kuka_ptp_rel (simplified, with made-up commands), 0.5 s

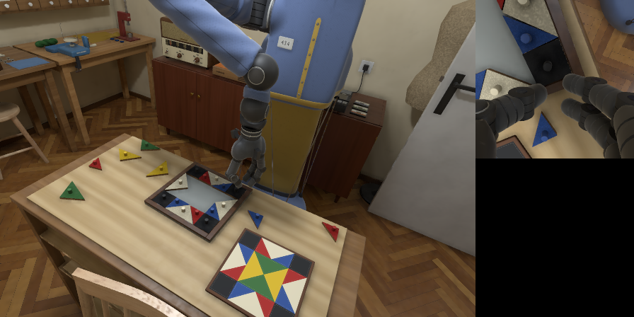R joints 106 19 -117 113 -64 6 36, 655 -1 86, 0 0 -100, -82 57 0, 16, tips 0 -20 177, 15 18 178, -15 18 178. Torso joints 686. Base. Camera 1279 177 663, -76 -25 -60, -38 92 9

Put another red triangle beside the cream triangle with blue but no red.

PTP_REL {A1 -1.26, A2 -12.29, A3 2.52, A4 -8.63, A5 -0.20, A6 2.82, A7 -5.74}
SET_torso({t1 1.7})
SET_base({forward 0.0, left -0.1, turn_left -0.05})
